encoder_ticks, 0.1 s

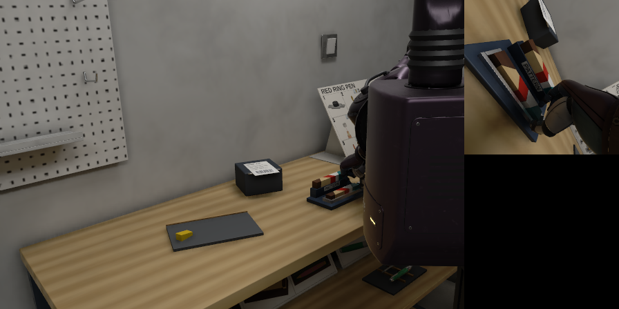R joints 55 132 -122 111 -11 -28 108, 34 -618 35, -24 -31 -92, 71 -71 5, 16, tips 12 19 104, 13 60 105, 5 36 62, -8 34 55, -18 33 50. Torso joints 660. Base. Camera 239 552 481, 12 -95 -28, -99 -11 -5
2671,3548,665,3316,1918,1730,3275,16,12,19,104,13,60,105,5,36,62,-8,34,55,-18,33,50,660,0,0,2048

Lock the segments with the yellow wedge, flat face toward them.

2627,3575,709,3338,1940,1746,3268,16,12,19,104,13,59,105,5,37,62,-8,34,55,-18,33,49,660,0,0,2048
